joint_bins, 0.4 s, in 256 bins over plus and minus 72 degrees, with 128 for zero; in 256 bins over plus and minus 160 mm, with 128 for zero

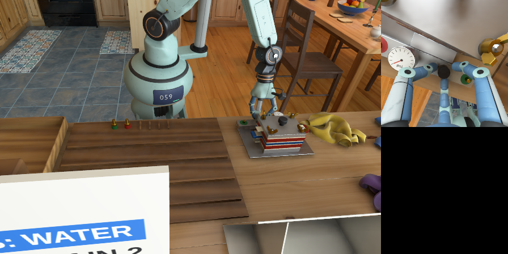R joints -41 33 115 -47 24 -167, 374 279 52, 24 -7 -97, -34 -94 -2, 34, tips 0 -25 147, 23 13 147, -22 12 147. Torso joints 278. Base. Camera 1040 -329 681, -70 32 -63, 38 92 5

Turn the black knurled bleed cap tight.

128 128 128 128 128 128 38 128 132 128 124 126 128 133 125 128 128 128 128 128
